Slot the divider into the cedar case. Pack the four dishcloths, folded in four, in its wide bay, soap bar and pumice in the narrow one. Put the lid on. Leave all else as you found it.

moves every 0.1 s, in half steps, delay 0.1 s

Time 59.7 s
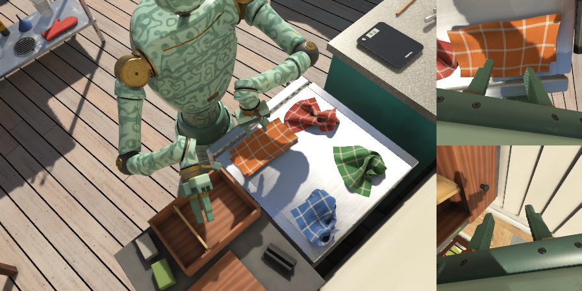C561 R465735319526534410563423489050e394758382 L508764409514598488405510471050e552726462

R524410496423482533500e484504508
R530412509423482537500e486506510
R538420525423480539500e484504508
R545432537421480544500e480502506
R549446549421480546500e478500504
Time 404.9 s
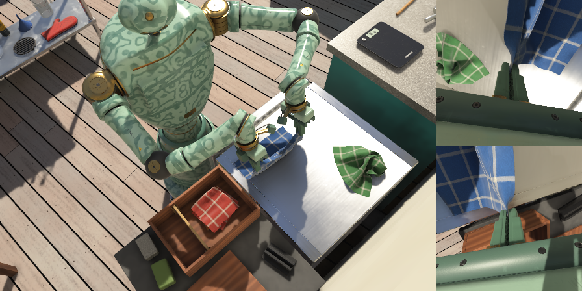C561 R505762370518596477560471426003e429732365 L547762404518596478439529574003e554711486

R520526476504500502500 L518526476502500502500
R520526476504500502500 L520526476502500502500
R522526476502500502500 L519524474502500502500
R521526474502500502500 L521526474504500502500
R523526472502500502500 L521528474504500504500
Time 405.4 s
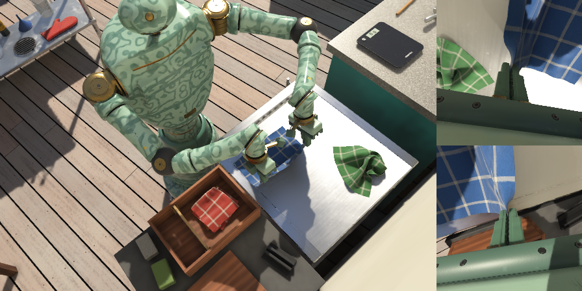C561 R511770363515597481561476425003e433736370 L552770397516597481439525575003e552715480

R521524472502500502500 L519526474
R514514484 L512514484
L504504496
L498498500500500500500
hold
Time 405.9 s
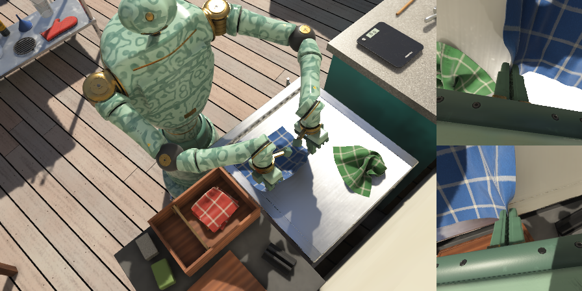C561 R515774358513597482562478424003e436734373 L556774392514597482439523575003e550718474

hold
hold
R492496512498500496500 L492496512498500498500
R484494522496500494500 L484494522496500496500
R481494526496500494500 L480492524494500494500
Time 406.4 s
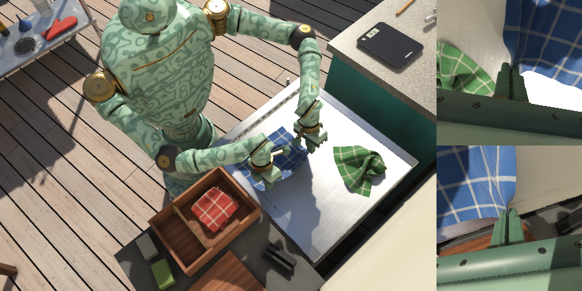C561 R514774360515597481561476425003e435735372 L555774393515597481439524575003e550718475

R480492524494502496500 L482492524494500494500
R480494524494502496500 L484494524494500494500
R483494526496500494500 L482494524494502496500
R480496524494500494500 L480496524494502494500
R480498522492500494500 L482496524492500492500
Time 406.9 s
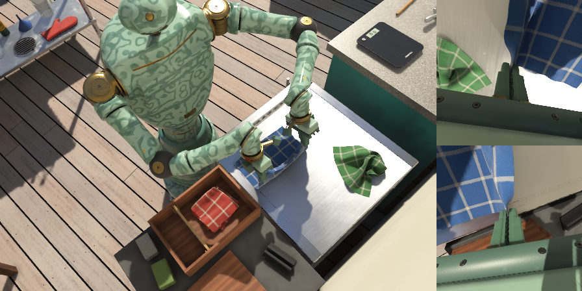C561 R509772366520595476559469426003e430740369 L550772400520595475441531574003e553718483

R482498522490500492500 L482498522490500492500
R482496522490500492500 L482498522490500494500
R480498522492500492500 L482498522490500492500
R482500522492500492500 L482498522490500492500
R482506522490500492500 L482506520490500492500
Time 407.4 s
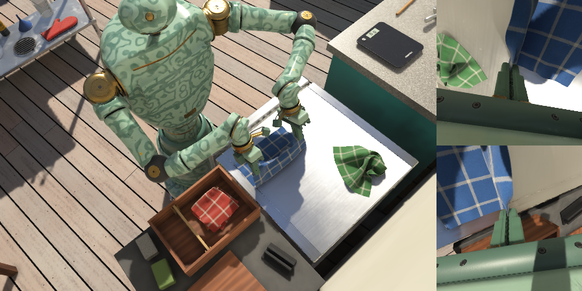C561 R504772372527591468556458429003e425744368 L546772406527590467443543571003e554719491

R482512520488500492500 L486514520490500490500
R484516520488500490500 L484516520488500490500
R484516520488500490500 L484516520488500490500
R484516520488500490500 L484516520488500490500
R484516518488500490500 L486516520488500490500
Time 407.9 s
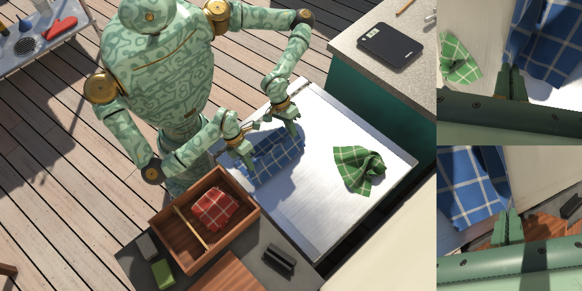C561 R500776378535584458552445435003e420749368 L541776411534584458447554566003e553722498

R482520520488500490500 L484520520488500490500
R482524524486500490500 L484526522490500490500
R482526524486500488500 L482526522490500490500
R482526522486500488500 L482526522490500492500
R482522520 L484520520
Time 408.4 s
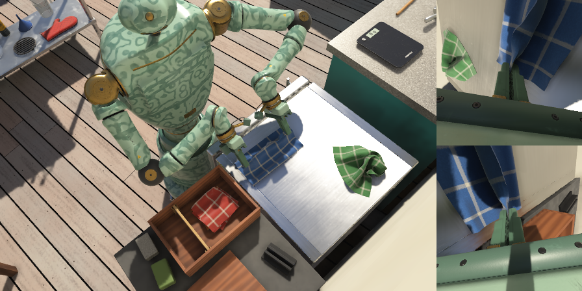C561 R495782384543574448546433442003e416755370 L537782417541576449453565559003e552728504

R486516518496500498500 L488514516498500498500
R488512514498500498500 L488512514
R488512514 L488514514
R492508508
hold
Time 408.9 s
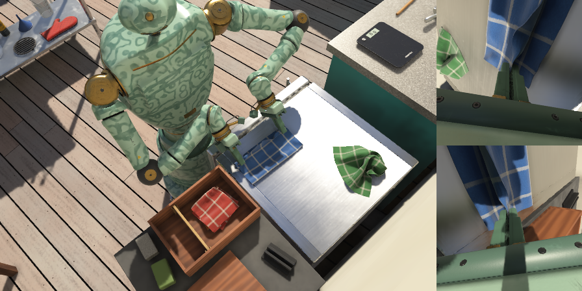C561 R492786388545571446544430445003e413759372 L534786421542575448454567558003e551731508

L500500500
hold
hold
R498500502498500500513 L498500502498498500513
R498500504 L496500504498498502500
R492498510504502504500 L492500510504500506500
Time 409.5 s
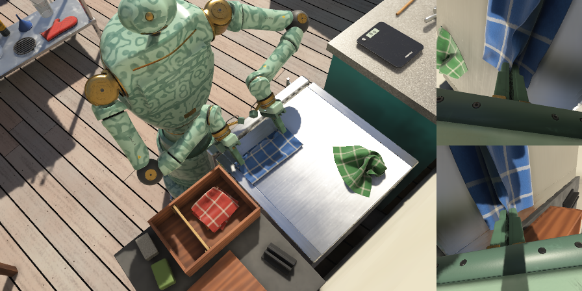C561 R492786388544571445545429445015e413760373 L534786421542574448453567558015e551731508

R484496518512502510500 L486496518512500510500e504482494
R475494530520500518500 L475494530520500516500
R469490539524500520504 L469488539526500519504
R473470533524504518500e514512526 L475470532528504519500
R484450520520506510505e532470489 L484450518526508516505
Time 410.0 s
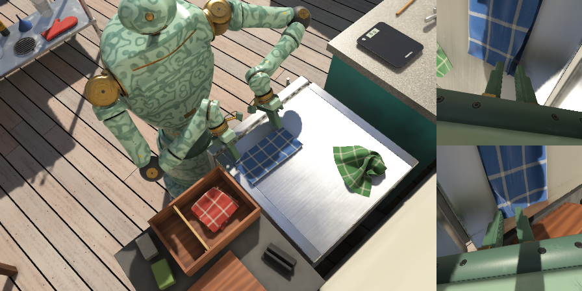C561 R486785395534583457552445435020e413764378 L528785428532586461446551567020e552727508

R498446508514510504500e541436457 L496446502520512510500
R504454500510516500505e539420449 L506452492514516504505
R506458498508518498500e533418453 L510456488512518502500
R506460500508516498500e525426462 L510460488512516500500
R504476500506510498500e514454478 L504476492
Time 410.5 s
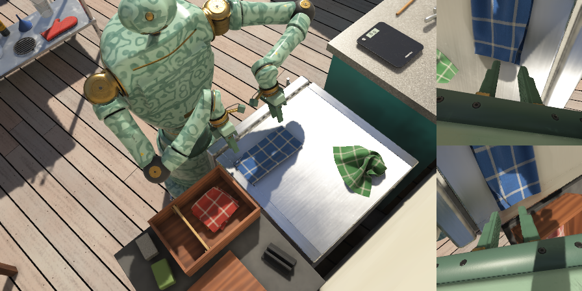C561 R486772397529588463544453423030e422750370 L529772428522593471453536581030e554718505

L502492496502502500500
hold
hold
R502498504504510496506e506484494 L506494490506514500506
R504496506510522492512e510468488 L512492478512528500512
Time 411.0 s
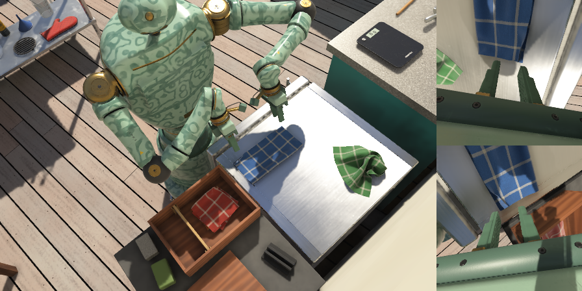C561 R487770397528589464540455420030e424744367 L529770427521594473456534583030e554716503

R506494506512528490500e512460486 L515490472514532502500
R506494506510530490506 L517488472512532502506
R506492508510530490500e512470496 L515488472512532500500
R504492508510528488506e508478498 L516490474514532500506
R504494508512528488500 L515490472514532500500
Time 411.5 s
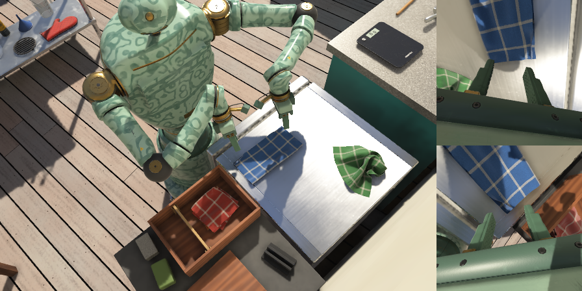C561 R488768398528589465513460409054e427735364 L534767419514597480482522596054e554715497

R506496508512528490506 L515490472512532500506
R506494506510528490500 L516488474512532500500
R506494508510528490500 L514490474512532500500
R512498512510530490500 L501498470510532500500
R518506514512530490500e516504516 L489504466508532502500
